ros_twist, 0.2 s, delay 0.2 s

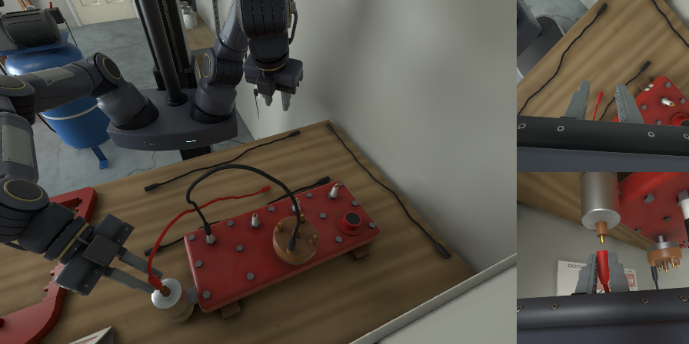R 722 62 183, 30 70 -65, -92 40 0, 14. L 375 330 279, -28 19 -94, 55 84 0, 34. Base. Camera 884 230 628, -65 7 -76, 11 99 -1

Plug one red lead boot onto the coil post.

right_twist: {linear: {x: -0.007, y: 0.001, z: -0.035}, angular: {x: -0.04, y: 0.03, z: 0.00}}
right_gripper: {position: 0.000}
left_twist: {linear: {x: 0.000, y: 0.000, z: 0.000}, angular: {x: 0.00, y: 0.00, z: 0.00}}
left_gripper: {position: 0.034}
cmd_vel: {linear: {x: 0.000, y: 0.000}, angular: {z: 0.00}}
